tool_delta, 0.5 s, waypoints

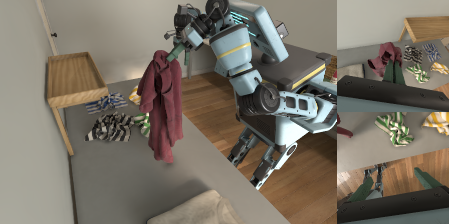R 73 390 1114, 0 100 0, -44 0 90, 110. L 7 230 684, -70 71 0, 0 -1 100, 3. Base. Camera 1611, 0 56 83, 100 0 0

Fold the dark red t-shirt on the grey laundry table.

R500500500 L500500499500500500497 B500500500
